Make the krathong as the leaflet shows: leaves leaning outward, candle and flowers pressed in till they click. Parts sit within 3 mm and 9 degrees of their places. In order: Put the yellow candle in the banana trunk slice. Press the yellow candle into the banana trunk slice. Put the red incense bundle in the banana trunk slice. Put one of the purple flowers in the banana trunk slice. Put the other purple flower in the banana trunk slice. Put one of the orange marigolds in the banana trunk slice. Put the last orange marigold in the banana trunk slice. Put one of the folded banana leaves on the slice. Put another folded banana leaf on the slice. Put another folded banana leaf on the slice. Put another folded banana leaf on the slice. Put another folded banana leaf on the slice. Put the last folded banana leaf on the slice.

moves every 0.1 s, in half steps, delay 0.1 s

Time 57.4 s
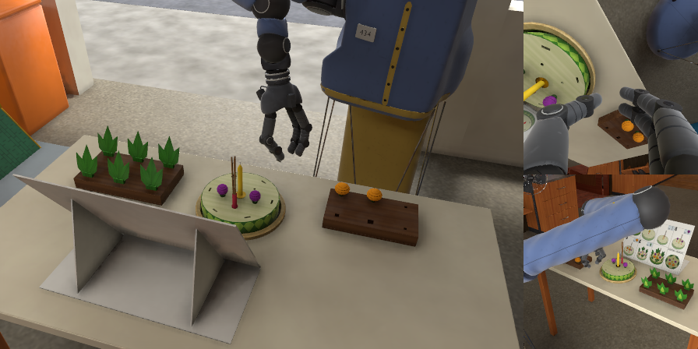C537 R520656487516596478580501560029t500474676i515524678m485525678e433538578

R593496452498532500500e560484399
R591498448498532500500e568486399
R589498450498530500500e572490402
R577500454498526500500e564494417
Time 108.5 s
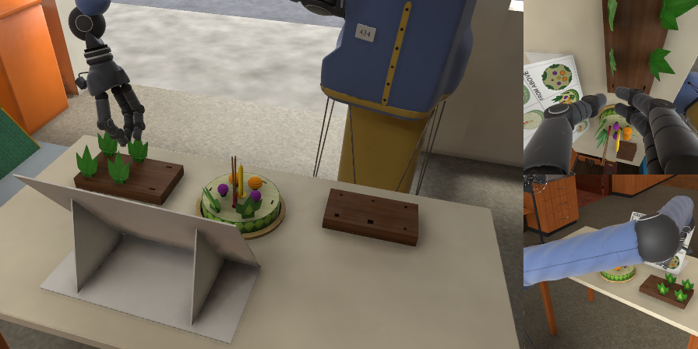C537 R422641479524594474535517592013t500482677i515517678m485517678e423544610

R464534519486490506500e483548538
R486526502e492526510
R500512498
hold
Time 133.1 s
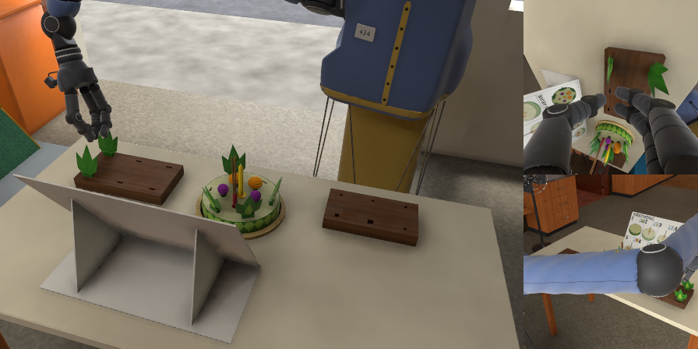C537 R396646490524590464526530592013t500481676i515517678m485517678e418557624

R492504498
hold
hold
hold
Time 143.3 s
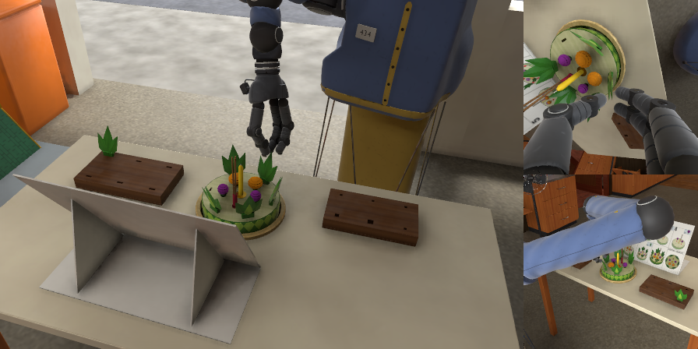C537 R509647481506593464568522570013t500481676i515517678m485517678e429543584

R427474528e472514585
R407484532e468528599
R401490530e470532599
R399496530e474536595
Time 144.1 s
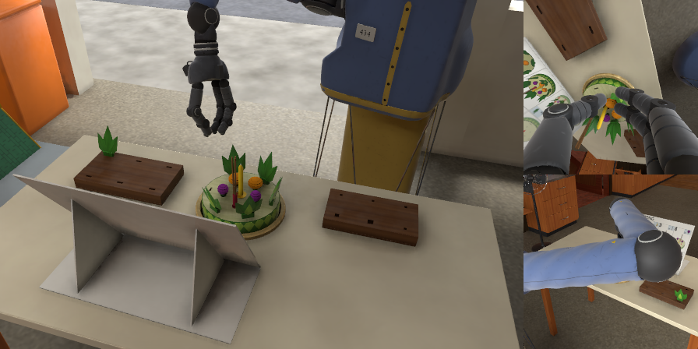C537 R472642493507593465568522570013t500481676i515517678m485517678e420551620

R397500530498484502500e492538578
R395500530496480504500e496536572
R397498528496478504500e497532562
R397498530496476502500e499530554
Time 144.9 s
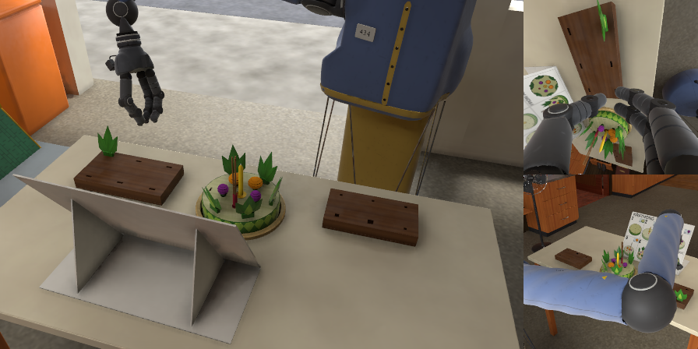C537 R426643506516592464546526585013t500481676i515517678m485517678e419563646

R401502528496478504500
R414508524498480504500
R432514515498484502500
R458516505
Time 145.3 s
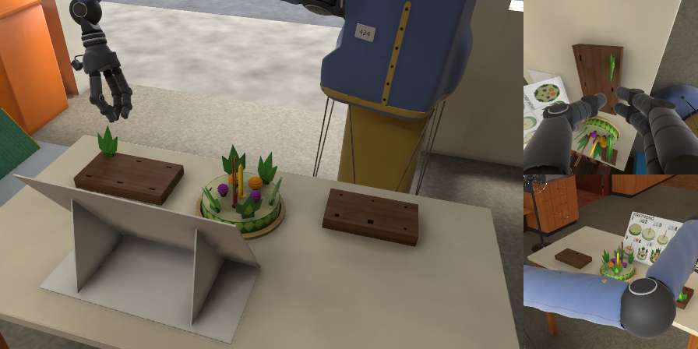C537 R403645512522591465529529591013t500481676i515517678m485517678e419565648

R480518500500498502500
hold
R502500500
hold
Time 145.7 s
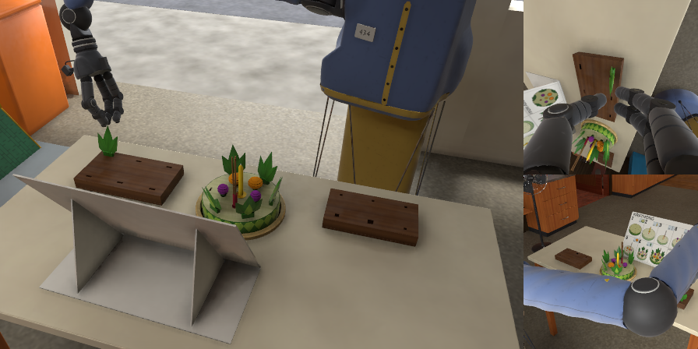C537 R399648513522591465527529592013t500481676i515517678m485517678e418565646

hold
R502506498t500497500i500503500m500503500
R500518494498500502500
R500532492i500503500
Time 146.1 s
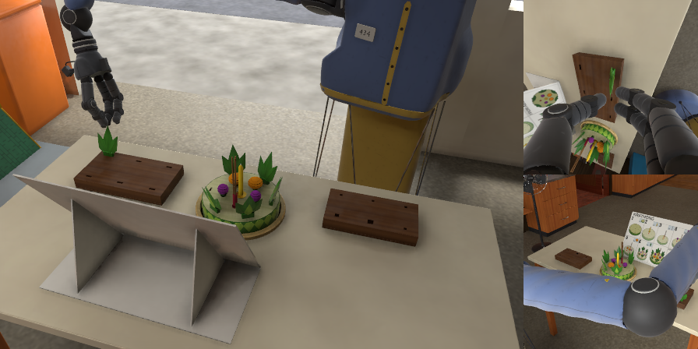C537 R398649512522591465527529592016t500480676i515518678m485518678e418566646

R500540490e496512488
R500542486e496510484
R500542488e496512484
R500534490e496514486
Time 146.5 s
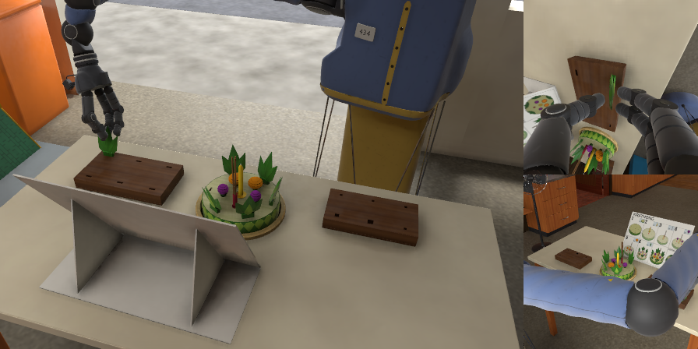C537 R398659509522591464527530592019t500478677i515520678m485520678e418568644

R500520494e498508490
R502508498
R502500500
hold
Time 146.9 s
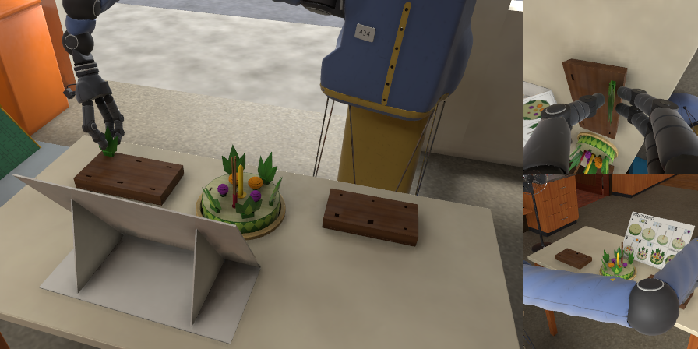C537 R397663508521591464527530592019t500478677i515520678m485520678e417569642

hold
R502498500500502500500t500504500i500495500m500496500
Rt500505500m500495500
Ri500495500m500495500
Rt500505500i500494500m500495500
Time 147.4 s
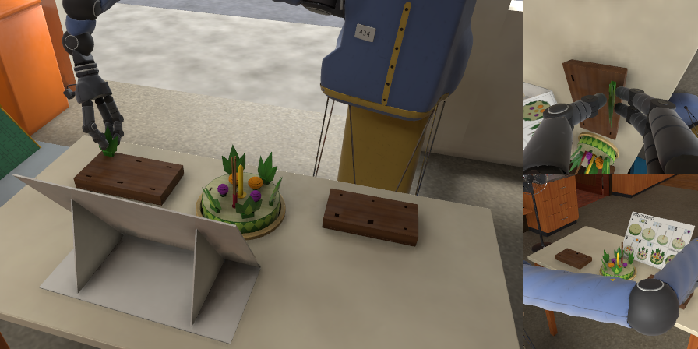C537 R397664508521591464528530591014t500481677i515517678m485517678e417569642

Rt500505500i500494500m500495500
Rt500505500i500494500m500495500
Rt500505500i500494500m500494500
Rt500504498i500496498m500497498
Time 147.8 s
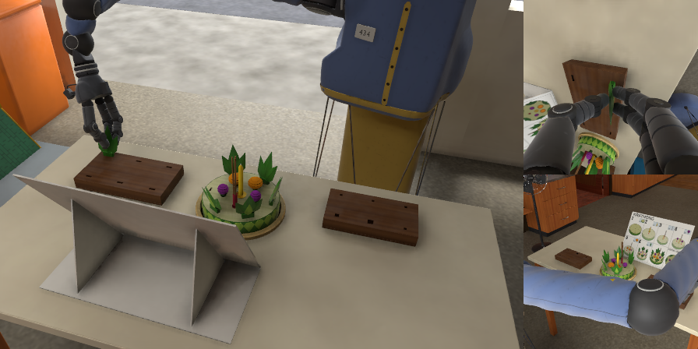C537 R397663508521591464528530591003t500486677i515511679m485512678e417569642

R504496502t500513494i500490495m500491495
Rt500521489i500484491m500485492
Rt500523488i500481491m500482492
R502488500
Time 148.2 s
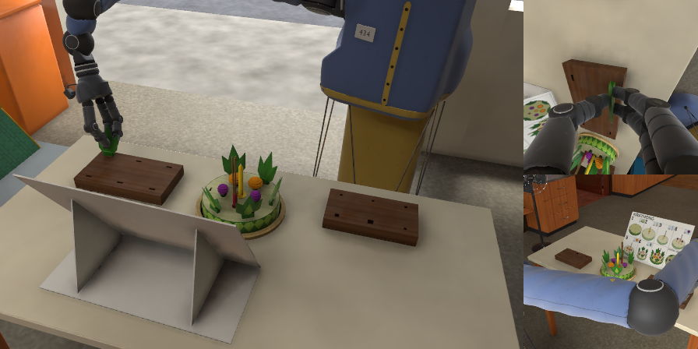C537 R397663508521591464528530591000t500488676i515510678m485510677e417569642

R502480500500498500500
R502470500
R502466500
R504466500
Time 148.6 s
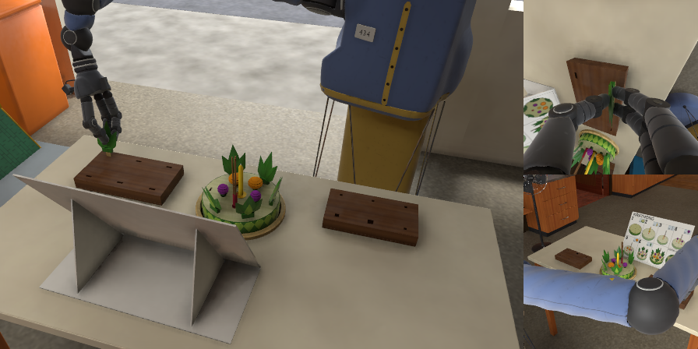C537 R397659508522591464527530592000t500488676i515510678m485510677e417568642

R504470500
hold
R502492500
hold
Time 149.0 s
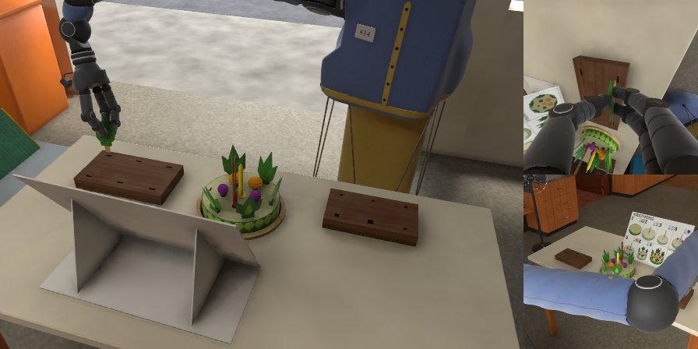C537 R397655508522591464527530592000t500488676i515510678m485510677e418567642

hold
R514488496500494500500
R526478487500486500500
R540478477500476502500
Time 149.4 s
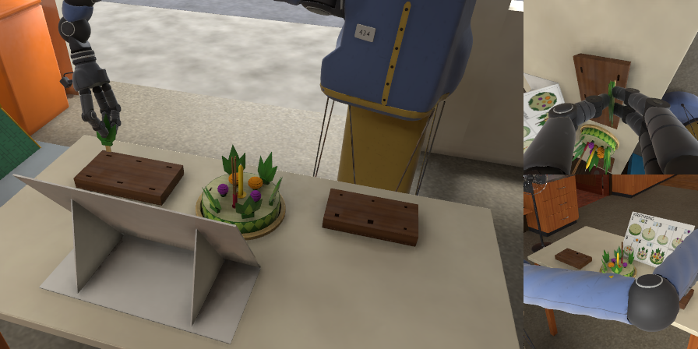C537 R398654508522591464525530592000t500488676i515510678m485510677e418566642

R551484471500468502500e501474450
R559488469502464500500e501474442
R559490467502464500500e503474438
R559494467500464500500
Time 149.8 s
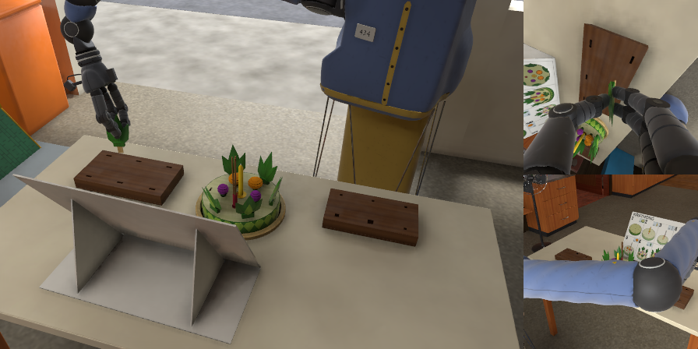C537 R408651502529591470505530595000t500488676i515510678m485510677e418561633

R561494467500462500500
R561494469500462500500
R559494467500464500500
R559494467502464500500
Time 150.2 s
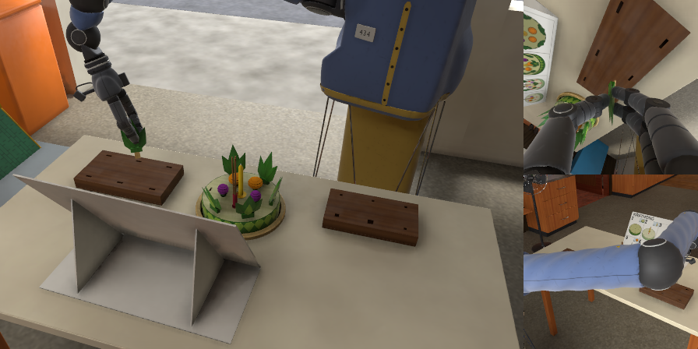C537 R420651495535591479478529593000t500488676i515510678m485510677e419556620

R561494467502462500500e516472422
R561494467500464500500e518472426
R561494467500464502500
R561496469500462502500
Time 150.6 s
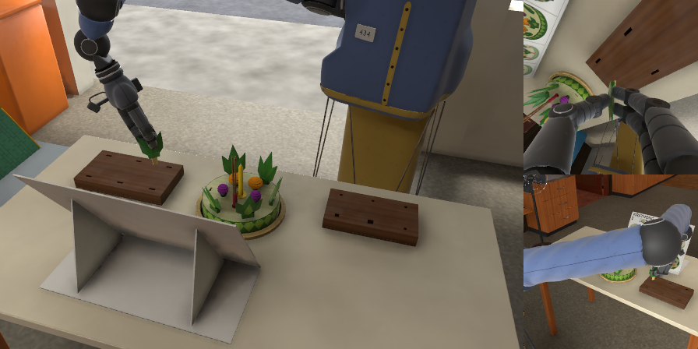C537 R434650487539592492451529583000t500488676i515510678m485510677e422550604

R561496467500462500500
R561496467500464500500
R561494467500464500500
R561494469500464502500
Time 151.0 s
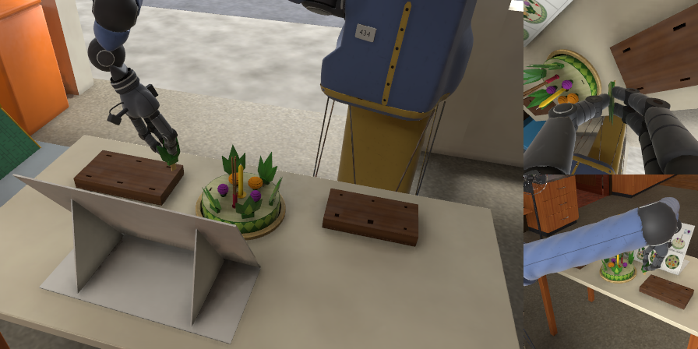C537 R447650480540592503430528566000t500488676i515510678m485510677e427544588

R563496467500464502500
R561496467500464500500
R561498469500464500500e546476421
R559502471500466500500e546480425
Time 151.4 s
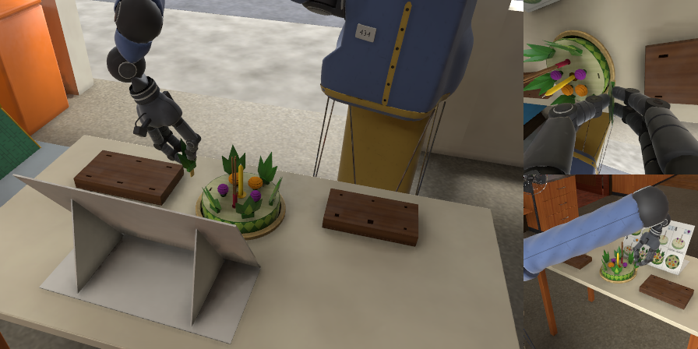C537 R459650473537592513415528544000t500488676i515510678m485510677e435539572

R555504471498470502500e543486433
R538510481498482502500
R520514492
R508510500
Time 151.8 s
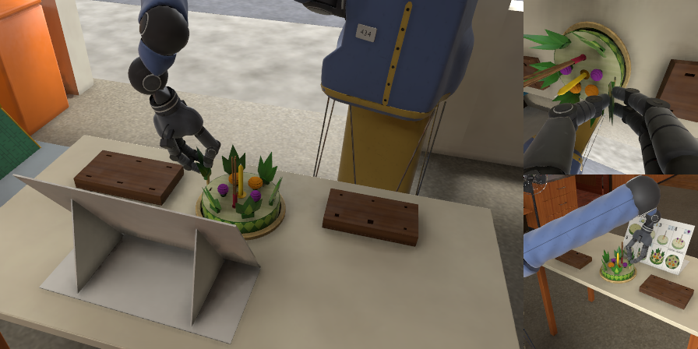C537 R469652468533592519408527528000t500488676i515510678m485510677e443535559

R504502500500500498500
hold
hold
R504498502502500504500
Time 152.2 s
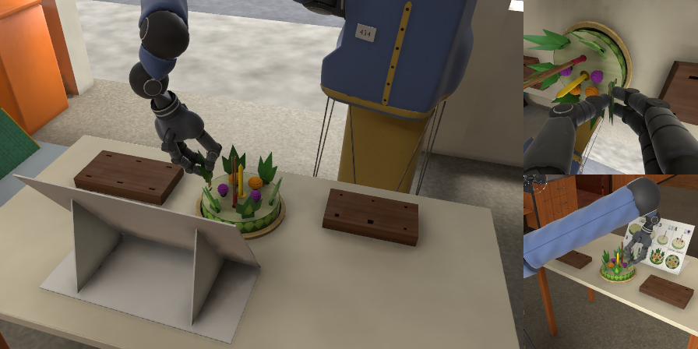C537 R469653467534592519408528528000t500488676i515510678m485510677e443536558

R506502504
R506506504502500502500
R502508502
R502510500
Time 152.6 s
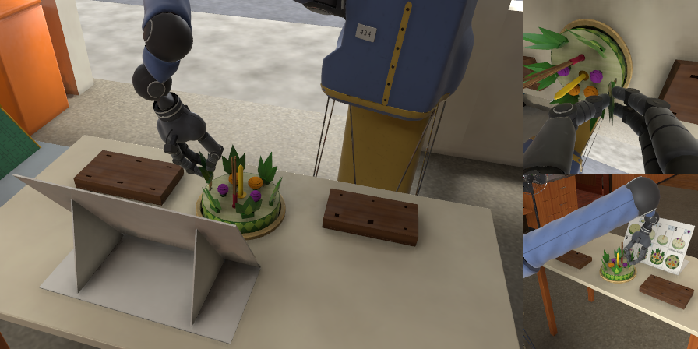C537 R470655468532592521408526529000t500488676i515510678m485510677e444536557

R502514500
R502516502
R502518502500500502500
R504518502i500481491m500484493
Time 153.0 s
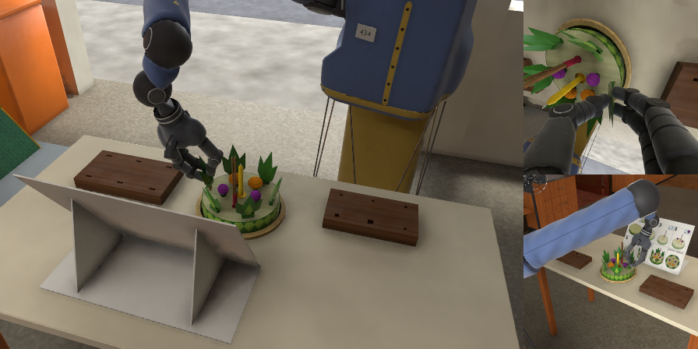C537 R469658468532592521408526529000t500488676i515510678m485510677e443538556

R504516502
R502508500
R502500500
hold
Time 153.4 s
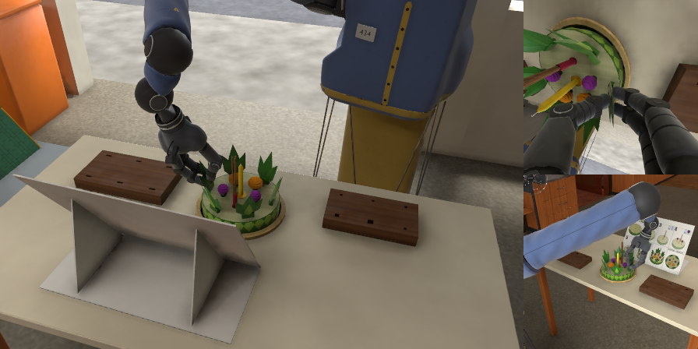C537 R469661468532592521408525529000t500488676i515510678m485510678e443540555

hold
Rt500517492i500485493m500488495
Rt500506498i500495498m500496499
Rt500499500i500501500m500501500
Rt500498500i500502500m500502500
Rt500497500i500503500m500503500
Rt500496500i500504500m500504500
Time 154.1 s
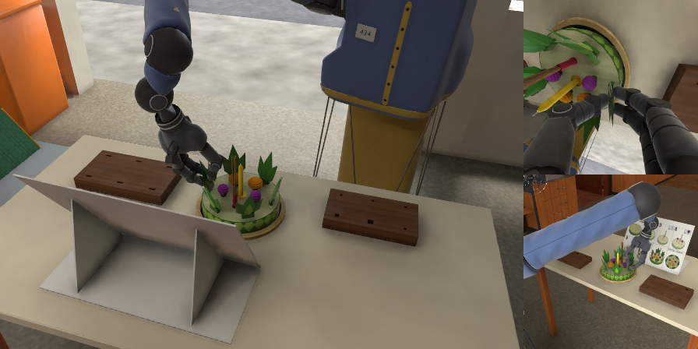C537 R470661468532593521408525529004t500486676i515512678m485512678e443540555

hold
Ri500503500m500503500
Ri500502500m500502500
Rt500499500
